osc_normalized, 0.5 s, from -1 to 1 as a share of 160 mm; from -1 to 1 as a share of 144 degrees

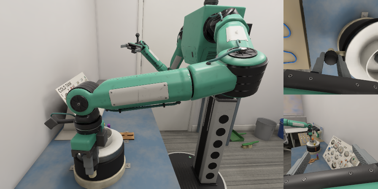R 514 -223 432, 44 89 -8, 88 -42 21, 110. L 583 589 131, -1 1 -100, -12 -99 0, 31. Base. Camera 467 941 471, -5 -95 -32, -100 4 4

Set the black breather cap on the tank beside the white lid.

[0.002, 0.005, 0.000, 0.000, 0.000, 0.000, -1.00, 0.004, 0.001, 0.001, -0.001, -0.001, -0.417, 0.53, 0.000, 0.000, 0.000]
